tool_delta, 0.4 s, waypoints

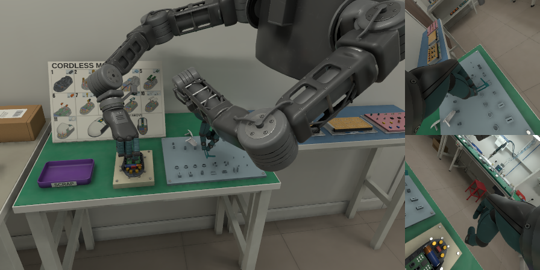R -183 474 675, 0 100 -7, 57 -5 -82, 13, tips 17 27 106, 18 67 108, 6 43 74, -10 40 66. L 37 504 797, -20 98 -5, -96 -20 -21, 0, tips 15 -41 125, 17 -54 126, 6 -44 70, -10 -41 62. Base. Camera 587, 2 50 87, 100 -5 0

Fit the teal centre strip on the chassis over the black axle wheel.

R512485460505508482499t500500500i500500500m499500500r500500500 L492524467466478515501t501495499i501505498m500500500r500500501 B500500500
